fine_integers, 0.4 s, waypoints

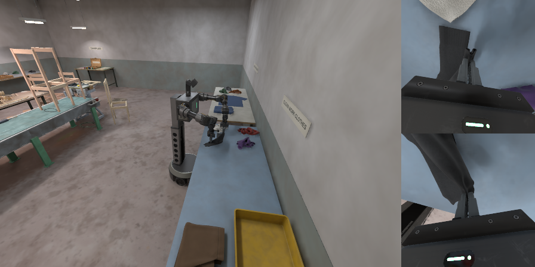R 422 -224 83, 0 0 -100, 70 -72 0, 4. L 521 78 83, 0 0 -100, 99 15 0, 4. Base. Camera 811 -1887 1180, -26 82 -50, 95 31 2
42186,-22417,8326,29074,11825,-60,392,52129,7844,8277,-20521,-23749,24,412,0,0,0

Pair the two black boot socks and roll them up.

39992,-21674,5695,29025,11944,-57,172,49969,8642,5709,-20422,-23829,26,0,2,0,1
